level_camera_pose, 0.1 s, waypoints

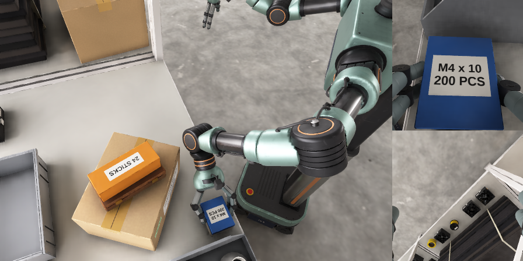R 122 796 1187, 0 100 0, -40 0 -92, 126, tips 0 -75 146, 12 74 147, -12 74 147. L 103 797 238, 26 67 -69, -94 0 -35, 64, tips 0 43 146, 12 -39 147, -12 -39 147. Camera 1958, 4 83 55, 100 -5 0
R530699547500600500460500408126t500500500i500500500m500500500 L526699309526567431406500465064t500500500i500500500m500500500

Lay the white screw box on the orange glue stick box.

L525693310525568431406499465049t500486498i500511498m500511499
